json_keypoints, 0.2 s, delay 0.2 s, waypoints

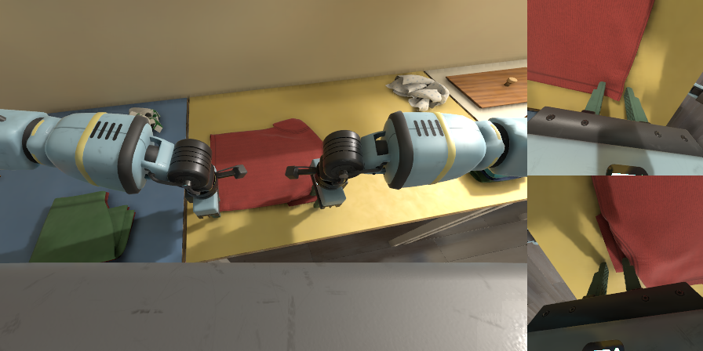R 428 -147 15, 5 0 -100, 99 14 5, 26. L 404 130 15, 3 -1 -100, -99 -15 -3, 35. Base. Head 0 58. Camera 190 0 517, 53 0 -85, 0 -100 0
{"right": {"points": [422.3, -146.7, 135.1, 405.2, -149.8, 14.2, 450.5, -143.2, 16.3]}, "left": {"points": [399.7, 130.6, 135.4, 376.6, 125.8, 14.6, 430.4, 134.0, 16.3]}, "base": [0.0, 0.0, 0.000], "head": [0.000, 1.012]}

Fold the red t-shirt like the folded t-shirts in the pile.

{"right": {"points": [422.4, -146.9, 132.7, 405.2, -149.8, 11.7, 450.5, -143.1, 13.8]}, "left": {"points": [399.6, 130.7, 132.9, 376.4, 125.8, 12.1, 430.3, 134.0, 13.8]}, "base": [-0.1, 0.0, 0.000], "head": [-0.002, 1.004]}
